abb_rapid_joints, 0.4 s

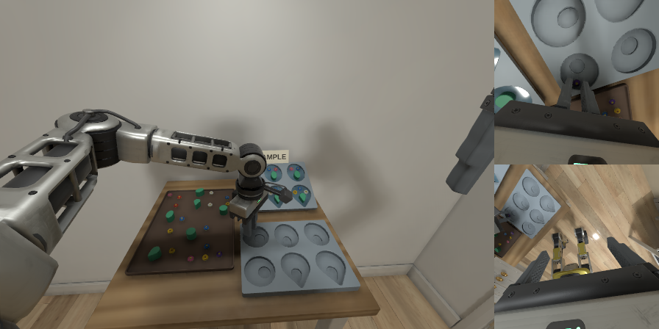R joints 140 37 -102 102 -47 101 -115, 344 -138 334, 0 0 -100, 0 -100 0, 110. L joints 98 44 -109 103 93 -76 -38, 443 190 34, 0 0 -100, -100 9 0, 17. Torso joints 331. Base. Camera 121 40 431, 78 39 -49, 44 -90 0
T_ROB_R: MoveAbsJ [140.4,37.1,-101.8,102.1,-47.0,100.8,-115.0], vmax, fine, tool0;
T_ROB_R: g_MoveTo 110.0;
T_ROB_L: MoveAbsJ [98.2,44.1,-108.6,102.9,93.1,-76.1,-38.0], vmax, fine, tool0;
T_ROB_L: g_MoveTo 17.3;
Set_torso [331.2];
Set_base [0.0,0.0,0.0];

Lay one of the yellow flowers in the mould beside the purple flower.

T_ROB_R: MoveAbsJ [140.5,37.0,-101.7,101.9,-47.0,101.0,-115.0], vmax, fine, tool0;
T_ROB_L: MoveAbsJ [101.5,47.1,-109.1,94.1,97.2,-78.8,-32.2], vmax, fine, tool0;
Set_torso [330.1];
